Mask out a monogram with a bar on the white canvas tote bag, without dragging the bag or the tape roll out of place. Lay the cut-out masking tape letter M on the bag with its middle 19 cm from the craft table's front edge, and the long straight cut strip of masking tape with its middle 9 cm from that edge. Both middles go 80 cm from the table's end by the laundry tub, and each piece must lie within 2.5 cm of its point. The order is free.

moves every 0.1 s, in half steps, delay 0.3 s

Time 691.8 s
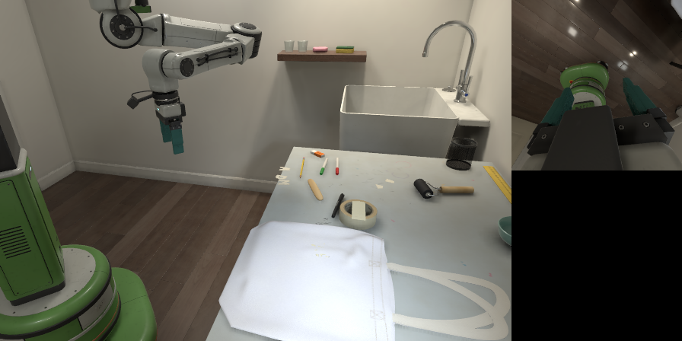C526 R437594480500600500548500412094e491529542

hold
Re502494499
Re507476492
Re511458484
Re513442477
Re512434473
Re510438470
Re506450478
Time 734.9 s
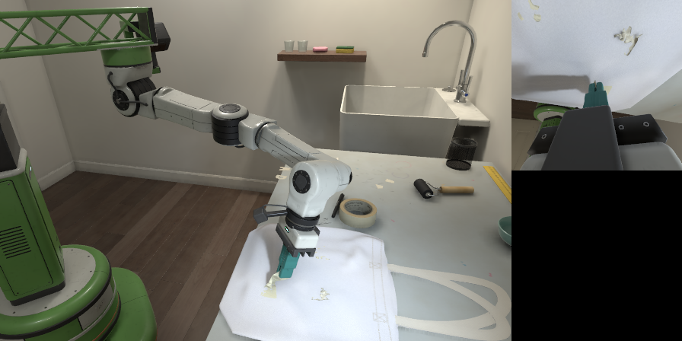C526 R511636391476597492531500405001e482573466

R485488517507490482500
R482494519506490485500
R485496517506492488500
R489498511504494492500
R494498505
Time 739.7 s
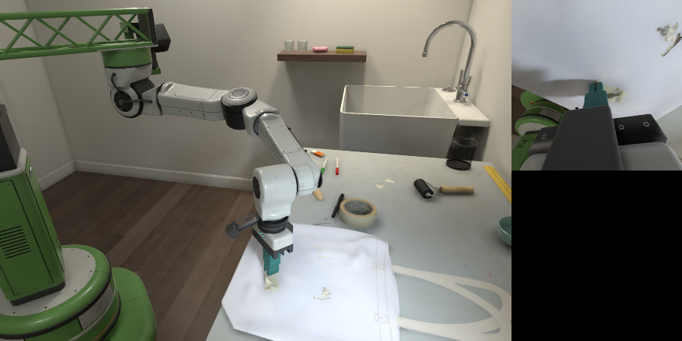C526 R505641399498600503550503413001e488566476

hold
R498500504501502502500
R496500508503506500500
R494502512504508502500
R494504512508506504500
R496508508508504504500
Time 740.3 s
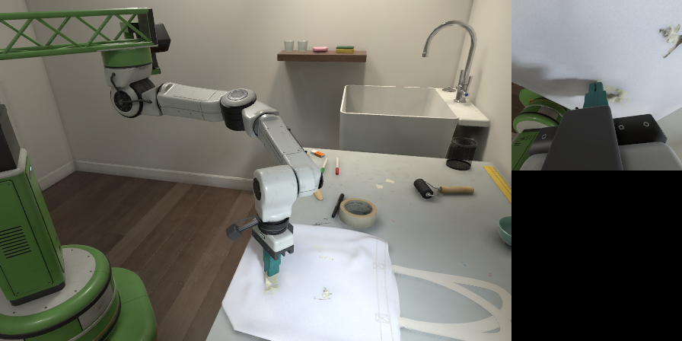C526 R505641400498600504550505413001e488566477

R495510504507502502512
R495510506
R494510512502500503526
R494508515
R494504515501500502522
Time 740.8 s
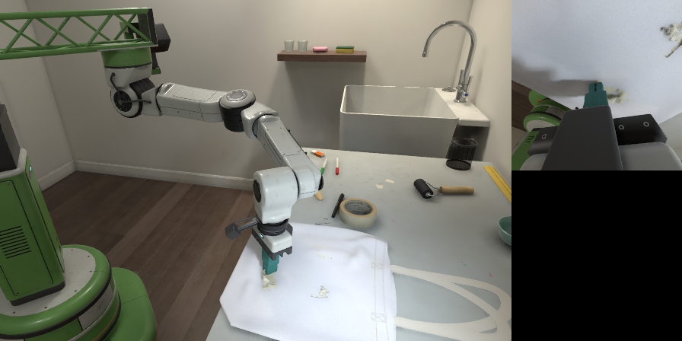C526 R504642401496600509546510412003e487567475

R494502512
R494504509
R498504507
R498502504
R498498504
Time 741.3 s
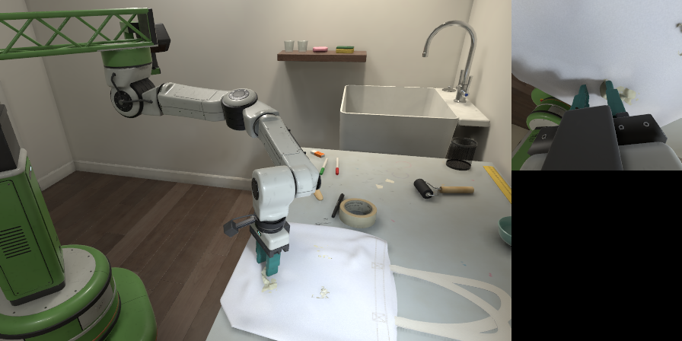C526 R502642405495599509546510412034e489567478

R498494504
R496492508
R491494512e506486511
R491502514
R493506513
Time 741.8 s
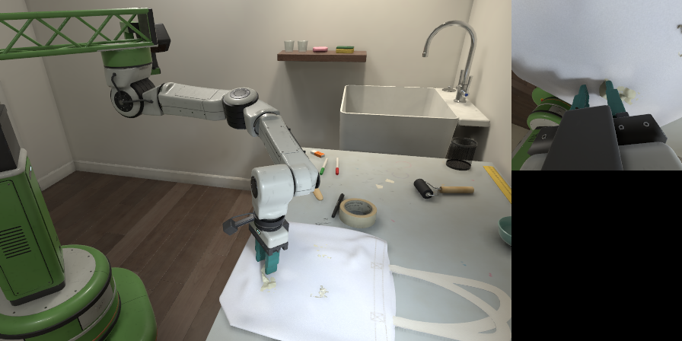C526 R502641406495599509546511412034e489566480

R496508511
R498504504
R498498501
R500492500499500498490
R504480495495500496486
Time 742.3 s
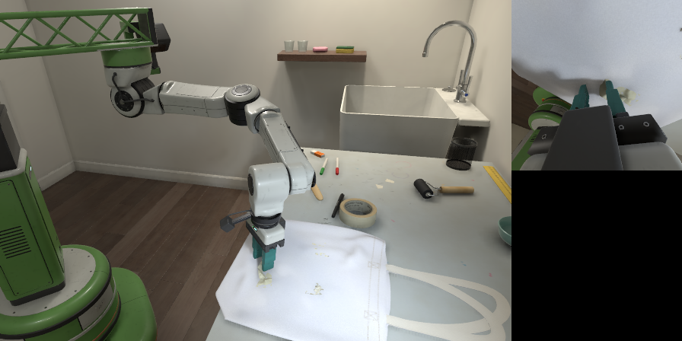C526 R500642409495599509546511412034e490565483

R507472487491500494500
R509474483488500494500
R508480484488500494500
R504488489492500496500
hold
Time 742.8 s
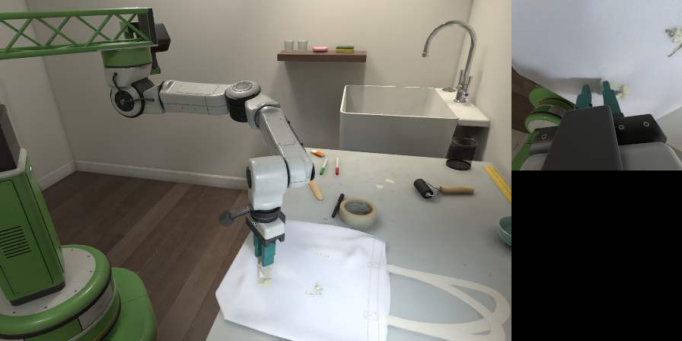C526 R501637406498600504546504412020e491562485

hold
hold
R502500499504498502492
R504502495508494504487
R503504490510492507500
R503504488513492507480
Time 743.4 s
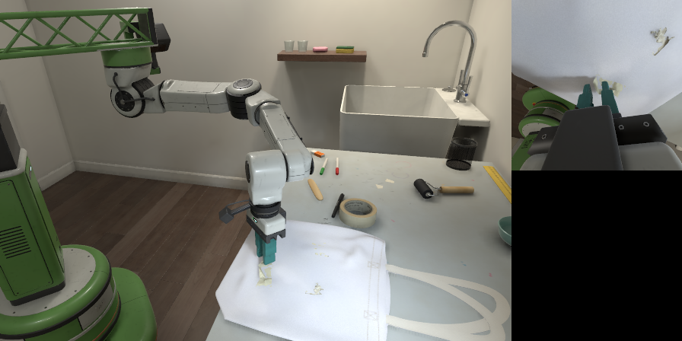C526 R502636405500600500547500412020e491562485

R504504489513492507500
R501508492513492507500
R499514498509494506500
R495516504505498504500
R496514508500500500500
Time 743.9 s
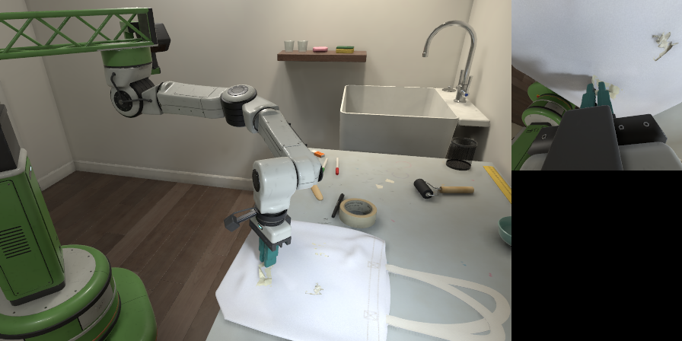C526 R503637403493599511552513416000e487565474

R494512509498500497500
R494512509492500493500e513488530
R493512508486500491500e519486541
R496510508483500491500e521494547
R496508505483500491500e517496545
